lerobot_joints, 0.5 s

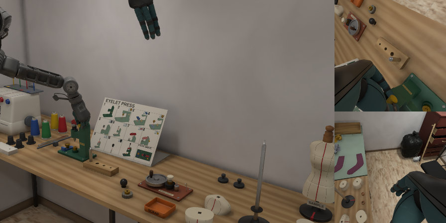R joints 121 11 -99 78 -85 97 -34, 578 12 726, 25 40 -88, 28 -90 -33, 96, tips 15 -12 123, 21 106 124, 4 106 125, -13 107 122. L joints -40 47 26 91 53 -52 -68, 258 664 190, -13 58 -80, -66 55 51, 5, tips 16 -33 124, 16 -62 125, 7 -44 66, -10 -41 59. Torso joints 615. Base. Camera 543 -1082 784, 8 96 -28, 100 -8 3
{"right_j1.pos": 121.5, "right_j2.pos": 11.3, "right_j3.pos": -98.5, "right_j4.pos": 78.2, "right_j5.pos": -84.9, "right_j6.pos": 97.1, "right_j7.pos": -33.9, "right_grip.pos": 100, "right_thumb_x.pos": 14.9, "right_thumb_y.pos": -12.0, "right_thumb_z.pos": 123.1, "right_index_x.pos": 21.1, "right_index_y.pos": 105.7, "right_index_z.pos": 124.2, "right_middle_x.pos": 3.9, "right_middle_y.pos": 106.3, "right_middle_z.pos": 125.3, "right_ring_x.pos": -12.5, "right_ring_y.pos": 106.7, "right_ring_z.pos": 121.6, "left_j1.pos": -40.4, "left_j2.pos": 47.0, "left_j3.pos": 25.7, "left_j4.pos": 90.8, "left_j5.pos": 53.3, "left_j6.pos": -52.0, "left_j7.pos": -68.3, "left_grip.pos": 5, "left_thumb_x.pos": 15.5, "left_thumb_y.pos": -32.8, "left_thumb_z.pos": 124.3, "left_index_x.pos": 15.7, "left_index_y.pos": -61.7, "left_index_z.pos": 125.2, "left_middle_x.pos": 6.8, "left_middle_y.pos": -43.8, "left_middle_z.pos": 66.5, "left_ring_x.pos": -9.8, "left_ring_y.pos": -41.4, "left_ring_z.pos": 59.2, "t1.pos": 614.6, "forward.pos": 0.0, "left.pos": 0.0, "turn_left.pos": 0.0}

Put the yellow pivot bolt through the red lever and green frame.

{"right_j1.pos": 121.5, "right_j2.pos": 11.3, "right_j3.pos": -98.5, "right_j4.pos": 78.2, "right_j5.pos": -84.9, "right_j6.pos": 97.1, "right_j7.pos": -33.9, "right_grip.pos": 100, "right_thumb_x.pos": 14.9, "right_thumb_y.pos": -12.0, "right_thumb_z.pos": 123.1, "right_index_x.pos": 21.1, "right_index_y.pos": 105.6, "right_index_z.pos": 124.3, "right_middle_x.pos": 3.9, "right_middle_y.pos": 106.3, "right_middle_z.pos": 125.3, "right_ring_x.pos": -12.6, "right_ring_y.pos": 106.7, "right_ring_z.pos": 121.6, "left_j1.pos": -41.6, "left_j2.pos": 46.8, "left_j3.pos": 26.7, "left_j4.pos": 92.8, "left_j5.pos": 52.8, "left_j6.pos": -52.8, "left_j7.pos": -67.2, "left_grip.pos": 13, "left_thumb_x.pos": 15.7, "left_thumb_y.pos": -27.1, "left_thumb_z.pos": 124.5, "left_index_x.pos": 15.7, "left_index_y.pos": -67.9, "left_index_z.pos": 125.2, "left_middle_x.pos": 6.7, "left_middle_y.pos": -44.0, "left_middle_z.pos": 65.9, "left_ring_x.pos": -9.8, "left_ring_y.pos": -41.3, "left_ring_z.pos": 59.3, "t1.pos": 614.6, "forward.pos": 0.0, "left.pos": 0.0, "turn_left.pos": 0.0}
